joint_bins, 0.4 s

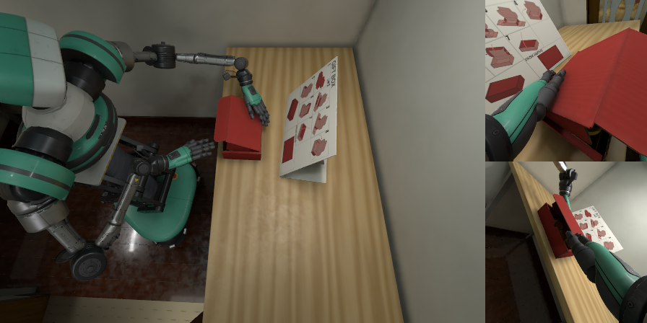R joints 30 39 -62 136 3 -62 26, 376 25 862, 39 8 -92, 60 74 32, 28, tips 55 104 74, 27 144 97, 4 150 106, -18 145 98, -40 123 85. L joints 35 47 -20 73 93 -70 -32, 536 301 816, -20 -38 -90, -83 56 -5, 29, tips 54 -105 74, 24 -145 92, 4 -153 102, -17 -144 98, -40 -122 87. Torso joints 241. Base. Camera 658 -323 1758, -10 39 -92, 98 17 -3

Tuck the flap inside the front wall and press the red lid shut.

113 63 106 111 79 90 153 75 129 129 128 128 128 128 128 128 128 128 128 128 128 128 128 128 128 128 128 128 128 128 78 131 129 128 130 129 130 128 128 128 128 128 128 128 128 128 129 128 128 128
